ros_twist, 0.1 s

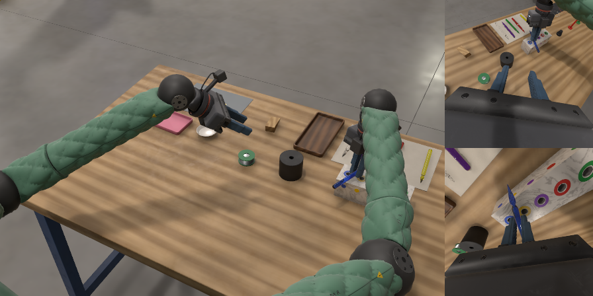R 983 -402 88, -16 11 -98, -55 -83 0, 11. L 886 -107 257, 41 -67 -62, -85 -53 0, 42. Camera -97 -433 1077, 70 28 -66, 34 -94 -4

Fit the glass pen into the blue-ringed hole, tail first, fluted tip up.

right_twist: {linear: {x: 0.001, y: -0.007, z: 0.079}, angular: {x: -0.11, y: -0.20, z: 0.56}}
right_gripper: {position: 0.008}
left_twist: {linear: {x: 0.000, y: 0.001, z: 0.000}, angular: {x: 0.00, y: 0.00, z: 0.00}}
left_gripper: {position: 0.042}
